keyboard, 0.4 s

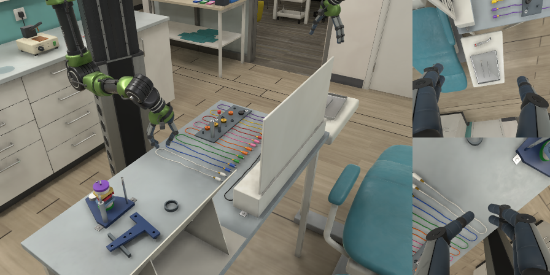R -186 748 1102, -7 100 -3, -97 -7 -24, 24, tips 0 -21 145, 12 20 146, -12 20 146. L 504 514 1553, -1 100 0, -63 -1 77, 126, tips 0 75 145, 12 -74 147, -12 -74 147. Base. Camera 909, -2 55 83, 100 3 0

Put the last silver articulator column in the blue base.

R> d66 f1 w90 l1 x1
